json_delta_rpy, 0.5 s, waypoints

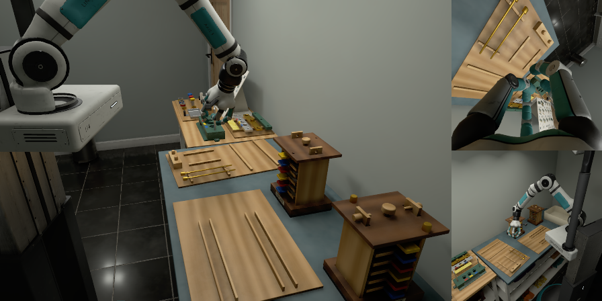R 438 355 237, -34 33 -88, -13 91 39, 37, tips 0 11 130, 21 -7 146, 20 28 146, -21 28 147, -21 -7 147. Base. Camera 520 -747 647, -3 90 -44, 100 3 -1

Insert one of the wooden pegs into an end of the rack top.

{"arm": {"position": {"x": -115.0, "y": 76.6, "z": -48.5}, "rotation": {"roll": 17.7, "pitch": -2.2, "yaw": 20.4}, "thumb": {"thumb_x": 0.0, "thumb_y": -1.1, "thumb_z": 2.5}, "index": {"index_x": 0.1, "index_y": 0.1, "index_z": 0.4}, "middle": {"middle_x": 0.2, "middle_y": 0.0, "middle_z": 0.7}, "ring": {"ring_x": -0.1, "ring_y": 0.0, "ring_z": 0.0}, "little": {"little_x": -0.5, "little_y": 0.1, "little_z": -0.1}}, "base": {"forward": 0.1, "left": 0.0, "turn_left": 0.0}}
